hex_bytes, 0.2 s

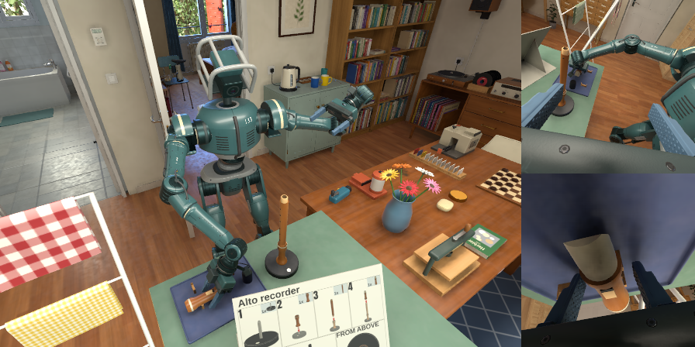R -193 882 536, -48 83 -28, 50 0 -86, 61. L 230 437 954, -80 37 -48, -55 -10 83, 110. Base. Camera 908, -1 57 82, 100 2 0

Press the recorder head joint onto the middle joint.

8007FE806800800800CAD800800800800800800000800800800
